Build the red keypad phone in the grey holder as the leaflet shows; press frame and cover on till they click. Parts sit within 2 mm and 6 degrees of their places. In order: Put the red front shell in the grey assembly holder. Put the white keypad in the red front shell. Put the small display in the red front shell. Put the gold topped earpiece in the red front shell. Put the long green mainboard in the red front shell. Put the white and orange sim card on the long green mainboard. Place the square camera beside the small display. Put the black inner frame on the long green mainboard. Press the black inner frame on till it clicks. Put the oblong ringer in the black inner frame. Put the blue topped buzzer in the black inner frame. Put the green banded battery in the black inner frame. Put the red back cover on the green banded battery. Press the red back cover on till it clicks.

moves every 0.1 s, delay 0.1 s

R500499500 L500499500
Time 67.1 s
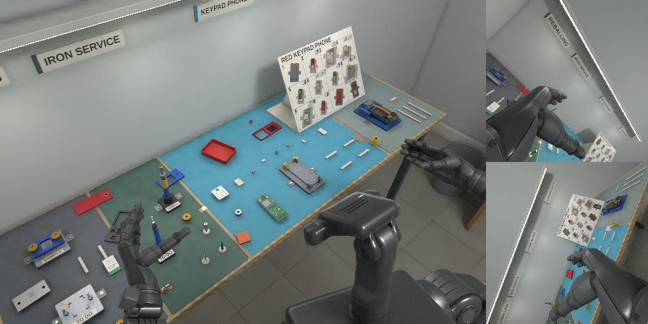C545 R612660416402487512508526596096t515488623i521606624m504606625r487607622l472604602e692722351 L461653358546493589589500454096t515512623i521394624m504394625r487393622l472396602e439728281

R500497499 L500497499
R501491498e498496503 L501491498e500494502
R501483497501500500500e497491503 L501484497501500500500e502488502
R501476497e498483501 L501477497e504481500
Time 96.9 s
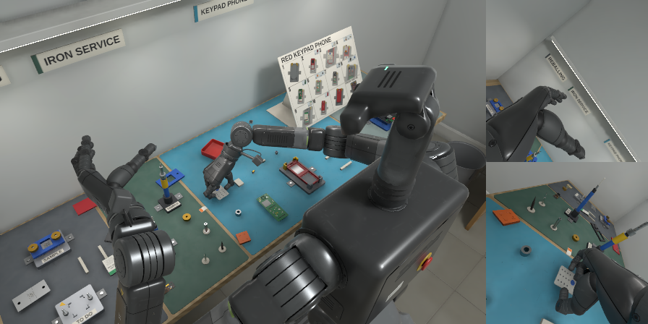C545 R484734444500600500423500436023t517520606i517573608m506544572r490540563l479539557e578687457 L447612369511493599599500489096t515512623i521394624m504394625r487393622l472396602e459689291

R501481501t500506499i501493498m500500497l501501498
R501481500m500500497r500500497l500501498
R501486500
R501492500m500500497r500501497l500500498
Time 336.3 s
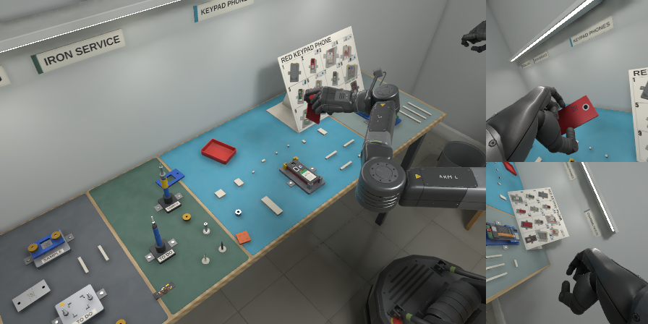C545 R711664564483583553409465524004t517533606i518561608m506543574r490540566l478539559e811644500 L559673483457579544587549497028t516483608i516424609m506455563r490457556l478458551e580655384

L498523490500495495500
L496538485499489489500
L495546483499482482500e502514507
L494551482498476478500e503514514
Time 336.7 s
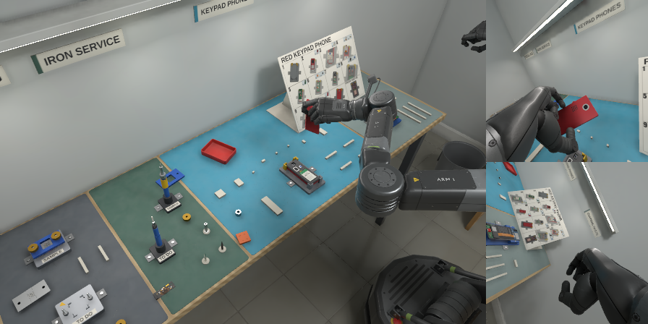C545 R711664564483583553409465524004t517533606i518561608m506543574r490540566l478539559e811644500 L558683478461583539591540505028t516483608i516424609m506455563r490457556l478458551e580658384

L494550483497473477500
L494551483495471477500
L494552483494471479500
L494551483493473482500
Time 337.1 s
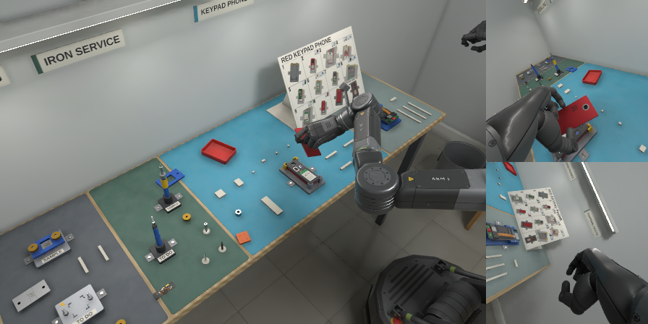C545 R711664564483583553409465524004t517533606i518561608m506543574r490540566l478539559e811644500 L556704471477594523592513538028t516483608i516424609m506455563r490457556l478458551e582664390

L495550484493475485500e509517521
L496541486494483490500
L498530490497491495500
L499515494499497498500
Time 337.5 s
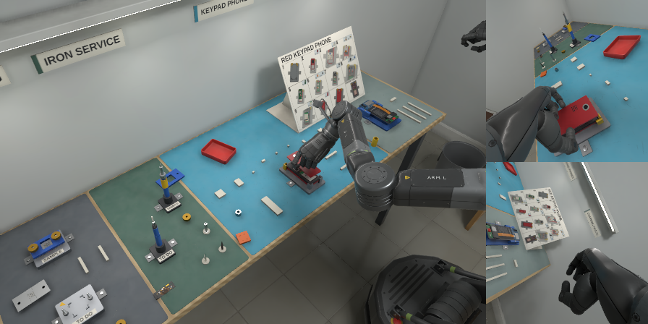C545 R711664564483583553409465524004t517533606i518561608m506543574r490540566l478539559e811644500 L554723465489599510578502562028t516483608i516424609m506455563r490457556l478458551e585671398

L500505497
hold
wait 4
L500504499500499501500
L500508500
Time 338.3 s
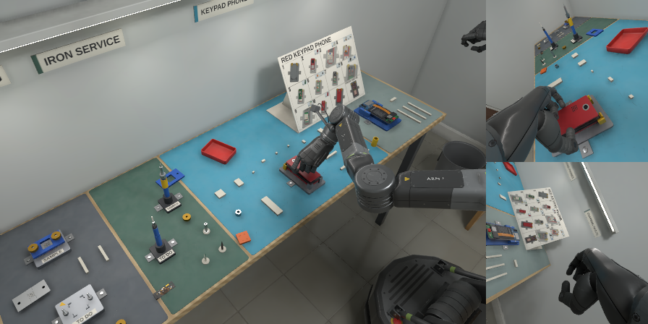C545 R711664564483583553409465524004t517533606i518561608m506543574r490540566l478539559e811644500 L554725464490599510577501564028t516483608i516424609m506455563r490457556l478458551e586673398

L501510500
L500507500500500501500
L500505499
hold
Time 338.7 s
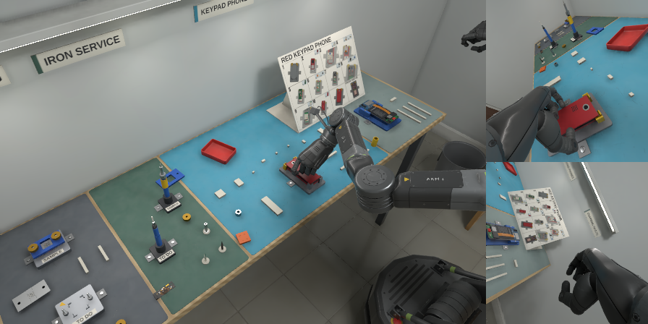C545 R711664564483583553409465524004t517533606i518561608m506543574r490540566l478539559e811644500 L554728465489599509577502564028t516483608i516424609m506455563r490457556l478458551e586675399

hold
Lt501498500i500503499
L500500499t500500501i500501500
L500496499t500501502i500499502
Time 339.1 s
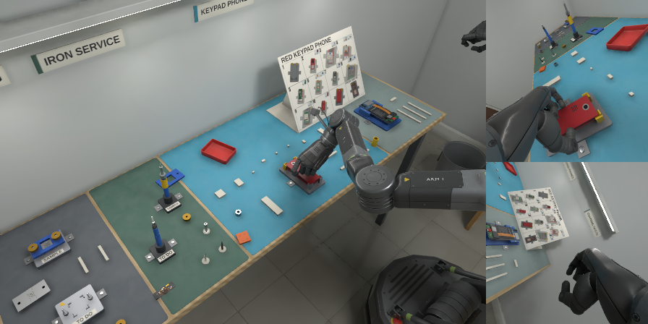C545 R711664564483583553409465524004t517533606i518561608m506543574r490540566l478539559e811644500 L554729465489599509577503564028t516483608i516424609m506455563r490457556l478458551e587675399

L500490499t499501502
L499488499m500500501
Lt500502500i500498500m500501505r500500503l500500503
Lt500503500i499497500m500500506r500502506l501502505
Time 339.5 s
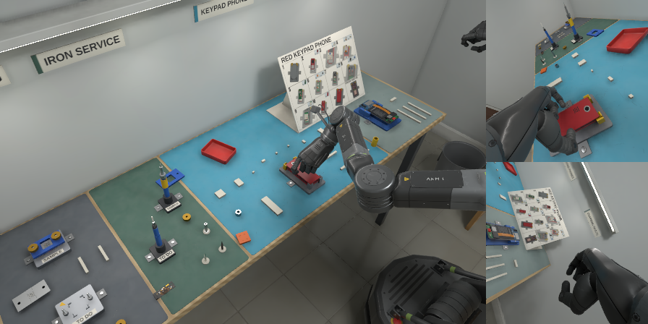C545 R711664564483583553409465524004t517533606i518561608m506543574r490540566l478539559e811644500 L554726465489599509577503564030t515484610i516423611m506455564r490457556l478458551e586674399

L500499499m500500506r500501504l501503506
Lm500500506r500502505l500501503
Lt501498497i501502496m500501505r500501505l500501504
L500499499500500499500t501496496i501504496r500501504
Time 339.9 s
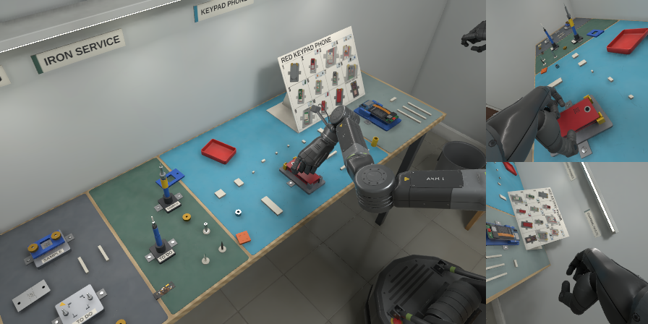C545 R711664564483583553409465524004t517533606i518561608m506543574r490540566l478539559e811644500 L554726465489599509577503564033t515486610i515420611m506456572r490459563l478460557e586674398

L500500499499500499500i501504497
L500500499499500498500t500496499i500504500
L500500499498500498500t500495500i500505500
L500500499498500498500i500505500
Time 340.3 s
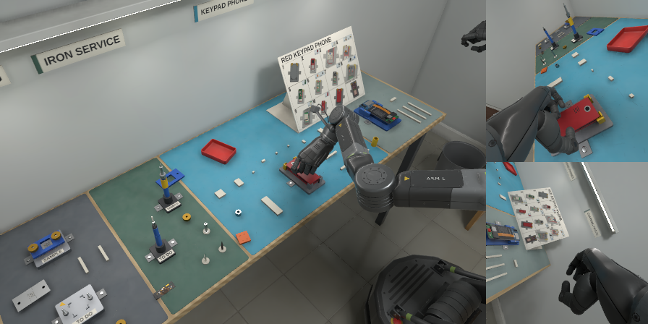C545 R711664564483583553409465524004t517533606i518561608m506543574r490540566l478539559e811644500 L554726465491599508577502564025t516481606i516426608m506457574r490460566l478461560e586674399

L500500499498500498500t501497500i501505500
L500501499499500498500i501505500
L500500499499500498500t500499500i500505500
L500500499499500498500t500497500i500505500
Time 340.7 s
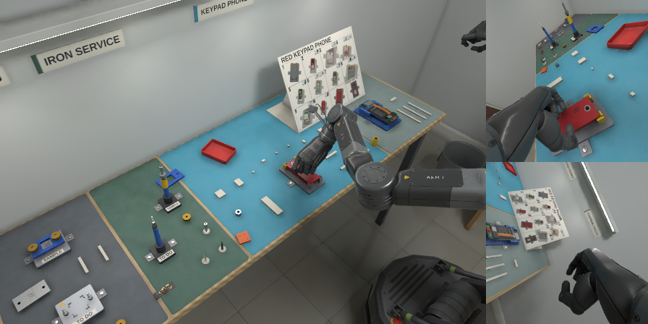C545 R711664564483583553409465524004t517533606i518561608m506543574r490540566l478539559e811644500 L554726465493600506577502564018t517477607i517432608m506457574r490460566l478461560e586674400

L500500499498500498500t500496500i500505500
L500500499498500498500t501496500i501505500
L500500499498500498500t501496500i501505500
L500500499499500498500t501496500i501505500
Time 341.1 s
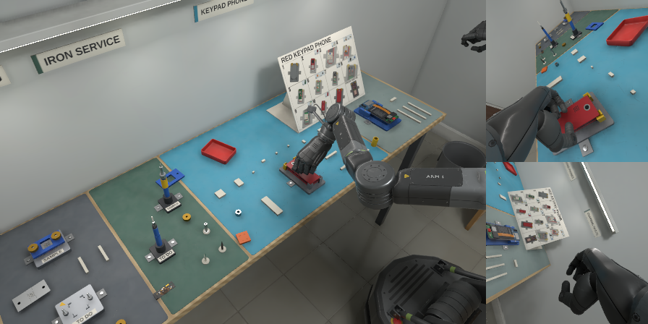C545 R711664564483583553409465524004t517533606i518561608m506543574r490540566l478539559e811644500 L555727464496600503577501564011t517473607i518438608m506457574r490460566l478461560e587673401

L500501499499500498500t500496500i500505500
L500501499499500498500t500496500i500505500
L500500499499500498500t500496500i500505500
L500500500499500498500t500496500i501505500
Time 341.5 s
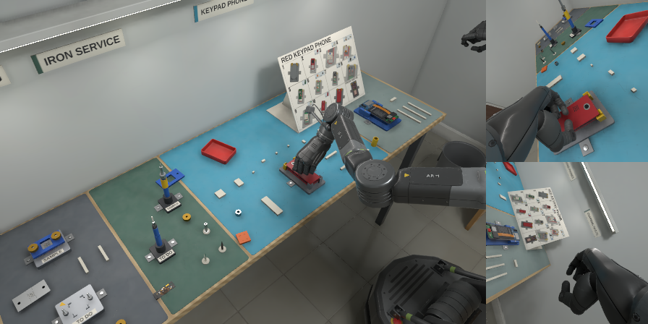C545 R711664564483583553409465524004t517533606i518561608m506543574r490540566l478539559e811644500 L555727464499600501577500564003t518468607i519444608m506457574r490460566l478461560e587673402

Lt500496500i501504500
L500502499t500496500
L499504498t500496500
L499506498t500496499
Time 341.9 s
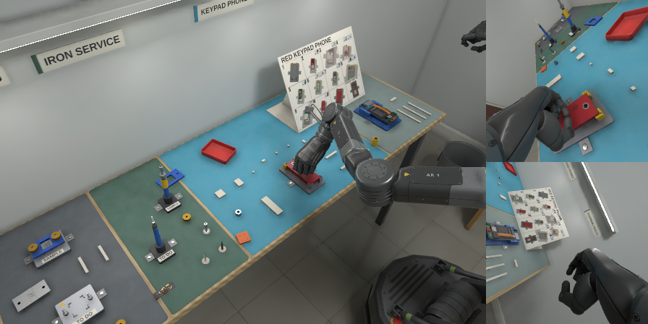C545 R711664564483583553409465524004t517533606i518561608m506543574r490540566l478539559e811644500 L555728465500600501577500564000t518463607i520449608m506457574r490460566l478461560e587673403

L500505499t500495499
Lt500498500
L501503499t500498498i500503498r500500499l501500499
L500503499t501496497i501506497m500500497r500500497l501500497
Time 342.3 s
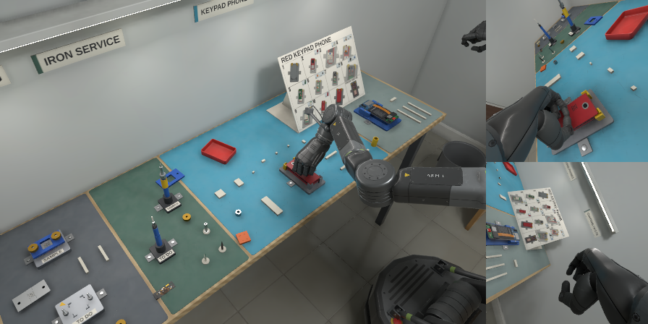C545 R711664564483583553409465524004t517533606i518561608m506543574r490540566l478539559e811644500 L555729465499600501577500564000t517460607i520448608m506457574r490460566l478461560e588674403

Lt501494496i501507496
Lm500500497r500500497l501500497
Lm500500497r500500497l501499497
Lt501494497m500500497r500500497
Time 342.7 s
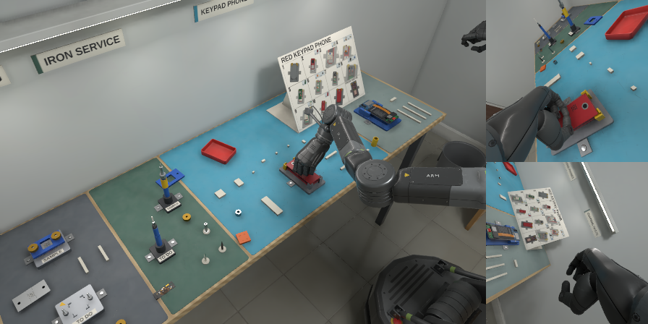C545 R711664564483583553409465524004t517533606i518561608m506543574r490540566l478539559e811644500 L555729465499600501577500564000t517460606i519450606m506457571r490460562l479461556e588674403

Lm500500497r500500497l500500498
Lm500500497r500500497l500500498
L501504499m500500497l500500498
L501506499m500500497r500499498l500499498
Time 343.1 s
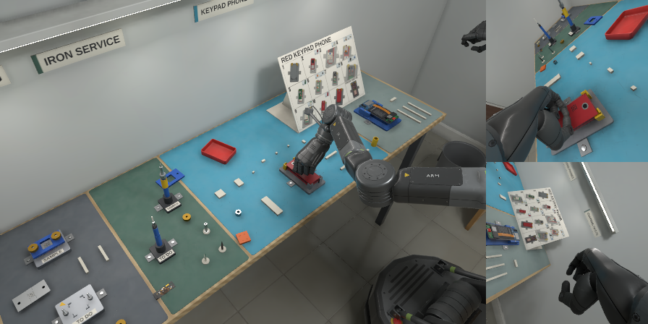C545 R711664564483583553409465524004t517533606i518561608m506543574r490540566l478539559e811644500 L555729465499600501577500564000t517460606i520450607m506456567r490460559l479460553e588674403

L501509499m500500497
L501512499499500499500m500499498l500499499
L501515499r499499499l500499499e502502503
L501517499i501506498m500499499
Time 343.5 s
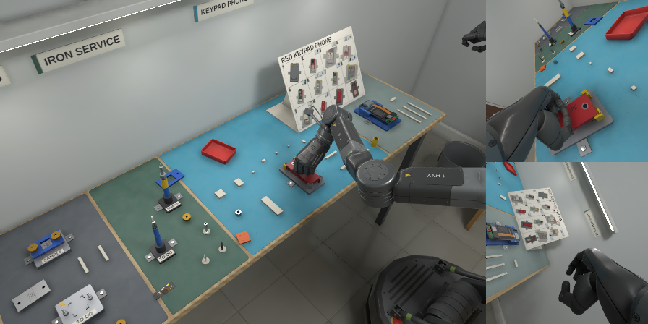C545 R711664563483583553409465524004t517533606i518561608m506543574r490540566l478539559e811644500 L555730465499600501576501565000t518460605i520450606m506456563r490459557l479459551e588674403

L501517499r500499499
L501518499r500498499
hold
L501518499
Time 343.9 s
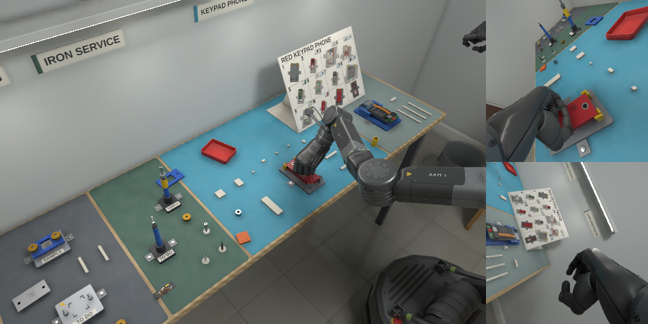C545 R711664563482583553409465524004t517533606i518561608m506543574r490540566l478539559e811644501 L554730464498600501576501565000t518460604i520450605m506455563r490457556l478459551e588674404

L501516499
L501513499
L501509499
L501505499
L501503499
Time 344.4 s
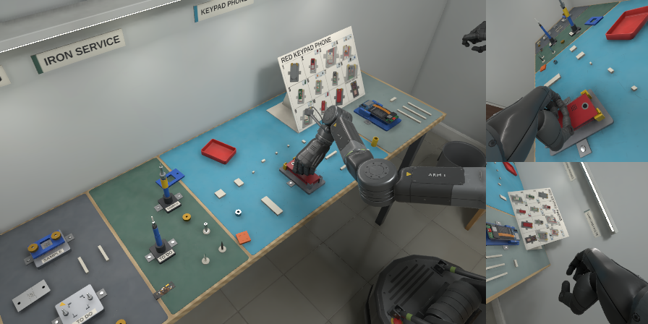C545 R711664563483583553409465524004t517533606i518561608m506543574r490540566l478539559e811644501 L554730464498600501576501565000t518460604i520450605m506455563r490457556l478459551e588674404

L501501499
L501501499
L501501499
hold
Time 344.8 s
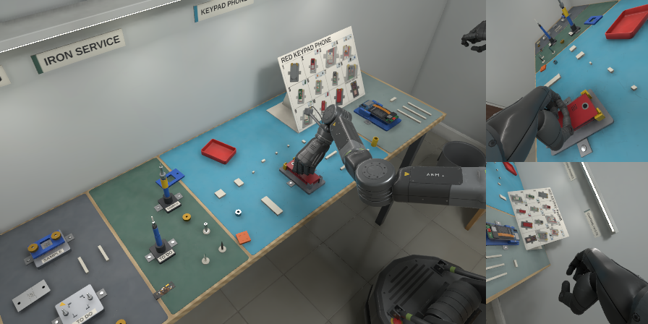C545 R711664564483583553409465524004t517533606i518561608m506543574r490540566l478539559e811644500 L555729464500600500576500564000t518460605i520450606m506455563r490457556l478459551e588674403

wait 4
Lt501496498i501504498m500499499r500499499l500499499
Lt500499500i500501500m500500501r499500500l500500501
Lm500501503r500501502l501501502
Lt500499499m500501504r500502503l501501503
L500501499t500498499m500500502l501501502
L500497499t500506508i498494509m500501503r500502503l501501502
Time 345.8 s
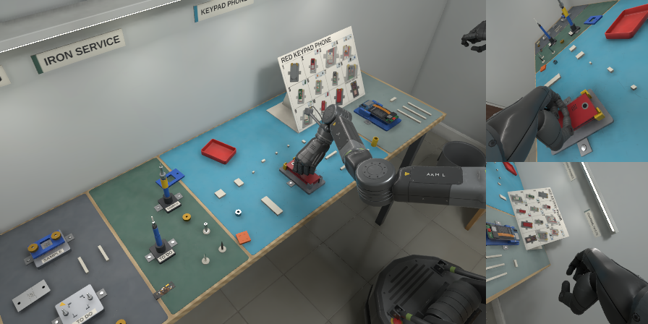C545 R711664564483583553409465524004t517533606i518561608m506543574r490540566l478539559e811644500 L555729465500600500577500564000t517461606i520450607m506456565r490458558l479459553e588673403

L500492499t499527519i495469520m500502504r500501505l501501504
L500485498t498546517i495451517m500500503r500501504l500501503
L500482497t496545508i497446507m500500502
L500479495500500501500t499533497i500452494m500500502r500500502l500500502
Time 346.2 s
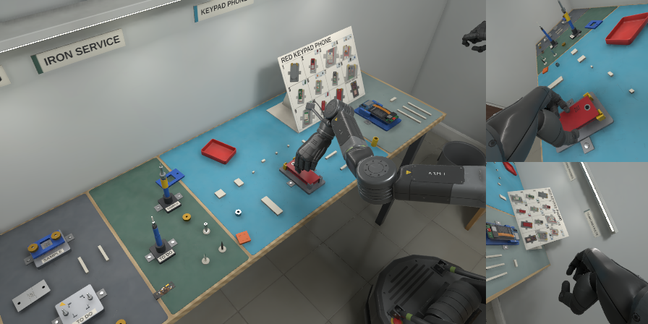C545 R711664564483583553409465524004t517533606i518561608m506543574r490540566l478539559e811644500 L555724465499600500577500564043t516495626i515416628m506457569r490459563l479461556e587672404

L501466497503502503500t500512497i501485495m500500505r500500502
L506451495507506509500t501503500i500499500r500500502l500500502e488478479
L509438492511509514500i500505502r500500502e485468469
L512431489513512519500l500500501e486468463
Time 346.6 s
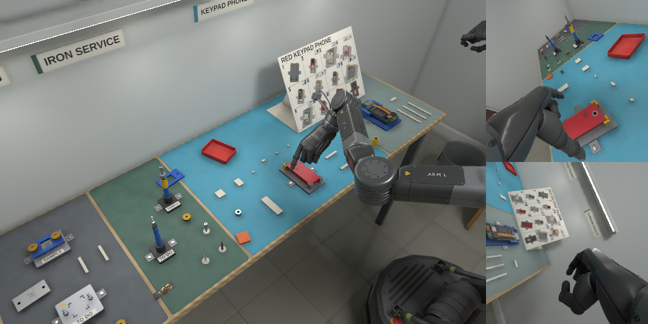C545 R710664564483583553409465524004t517533606i518561608m506543574r490540566l478539559e811644500 L556710464492599506580503561075t515514622i515392623m506457574r490460565l478461559e584667399

L514432487513513522500i500502501e491475464
L521443482512513522500e494480464
L529457477511511520500e495476464
L528484477507507514500e497484472
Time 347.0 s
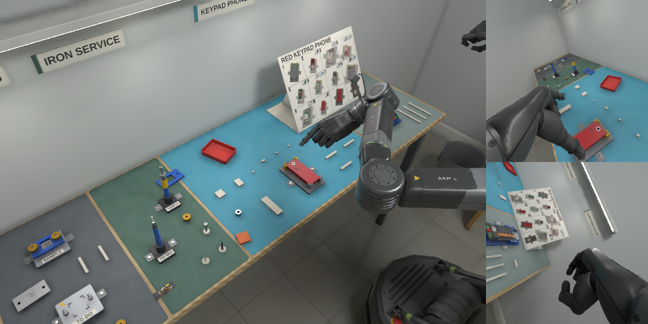C545 R711664564483583553409465524004t517533606i518561608m506543574r490540566l478539559e811644500 L562685459467591527586517548072t515513623i515394624m506457574r490460566l478461559e580656385

L521506483504504508500e499494483
L511513491e500503492
hold
hold
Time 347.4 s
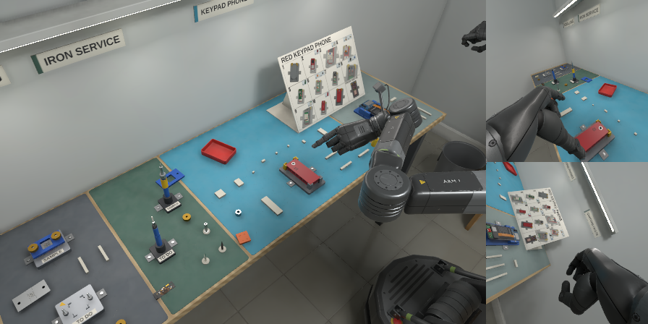C545 R711664563483583553409465524004t517533606i518561608m506543574r490540566l478539559e811644500 L569685453460585534586523544072t515513623i515395624m506457574r490460566l478461559e579653377

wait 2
L500500499
hold
L499501499
hold
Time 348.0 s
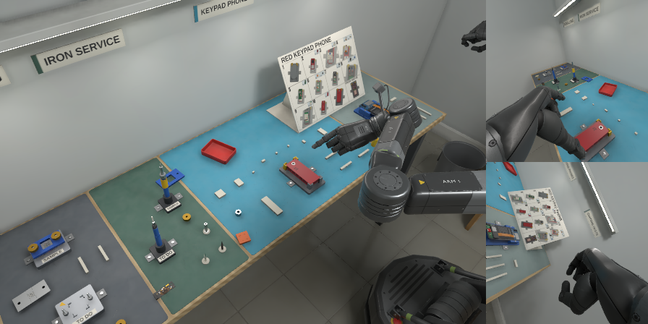C545 R711664563483583553409465524004t517533606i518561608m506543574r490540566l478539559e811644500 L569686453460585533586523545072t515513623i515395624m506457574r490460566l478461559e579653377

hold
hold
hold
hold
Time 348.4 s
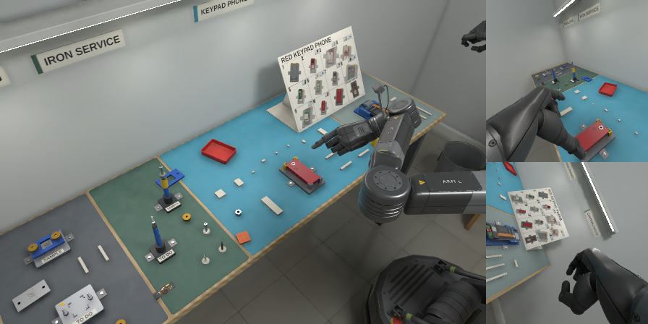C545 R711664563483583553409465524004t517533606i518561608m506543574r490540566l478539559e811644500 L569686453460585533586523545072t515513623i515395624m506457574r490460566l478461559e579653377

hold
hold
hold
hold
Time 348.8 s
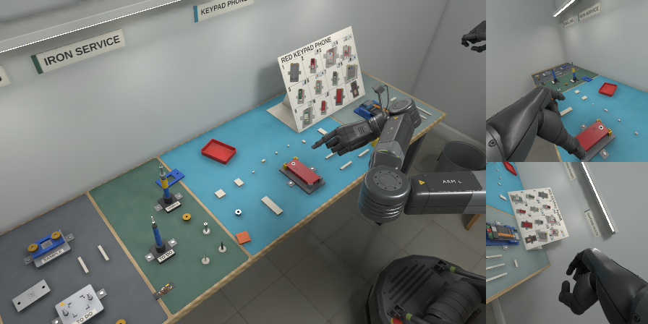C545 R711664564483583553409465524004t517533606i518561608m506543574r490540566l478539559e811644500 L569686453460585533586523545072t515513623i515395624m506457574r490460566l478461559e579653377

done
